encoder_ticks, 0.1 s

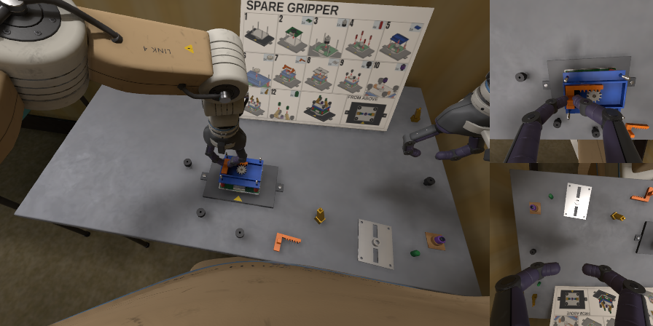R joints 126 64 -124 126 -80 10 72, 301 -392 217, 0 0 -100, 22 97 0, 30, tips 0 -24 130, 0 23 131. L joints 96 -17 -121 68 -63 15 -109, 389 14 103, 3 4 -100, -26 -96 -5, 3, tips 0 9 145, 0 -11 146. Torso joints 518. Base. Head -5 60. Camera 87 -9 620, 50 -4 -87, -8 -100 0
3482,2772,634,3481,1141,2167,2864,30,0,-24,130,0,23,131,3141,1859,670,2816,1329,2214,812,3,0,9,145,0,-11,146,518,0,0,2048,1993,2730

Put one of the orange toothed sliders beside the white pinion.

3482,2772,634,3481,1141,2167,2864,31,0,-24,130,0,23,131,3133,1857,665,2809,1332,2210,809,0,0,-14,132,0,24,124,518,0,0,2048,1992,2730
